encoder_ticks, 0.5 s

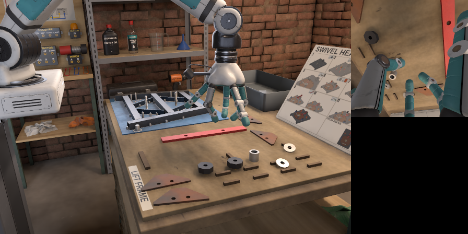R joints 25 40 84 -5 58 -42, 604 -271 118, -6 -5 -100, 94 34 -8, 40, tips 0 -28 146, 112 -37 130, 17 23 146, -17 23 147, -113 -37 129. Torso joints 694. Base. Camera 258 -982 394, 26 91 -33, 96 -29 -4
2330,2507,3002,1993,2706,1571,40,0,-28,146,112,-37,130,17,23,146,-17,23,147,-113,-37,129,694,0,0,2048

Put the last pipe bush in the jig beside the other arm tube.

2378,2698,2716,1992,2806,1881,41,0,-28,146,113,-37,129,17,24,146,-17,24,147,-112,-37,129,694,0,0,2048
